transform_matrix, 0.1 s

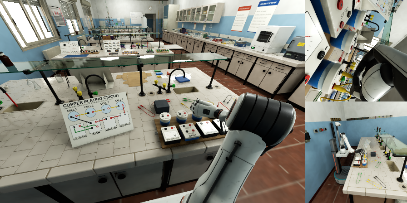R 647 -336 1050, 88 -32 -34, 34 94 1, 0, tips 24 57 155, 27 75 157, 9 62 105, -14 57 94, -30 56 84. Base. Camera 27 139 1599, 80 -15 -59, -18 -98 0
matrix: -0.318 0.341 0.885 0.647 0.125 0.940 -0.318 -0.336 -0.940 0.010 -0.341 1.050; gripper: 0.000; thumb: 0.024 0.057 0.155; index: 0.027 0.075 0.157; middle: 0.009 0.062 0.105; ring: -0.014 0.057 0.094; little: -0.030 0.056 0.084
base: 0.000 0.000 0.000

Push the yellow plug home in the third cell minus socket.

matrix: -0.317 0.341 0.885 0.646 0.125 0.940 -0.318 -0.335 -0.940 0.010 -0.340 1.045; thumb: 0.024 0.058 0.154; index: 0.027 0.073 0.156; middle: 0.009 0.062 0.104; ring: -0.014 0.057 0.092; little: -0.030 0.056 0.083
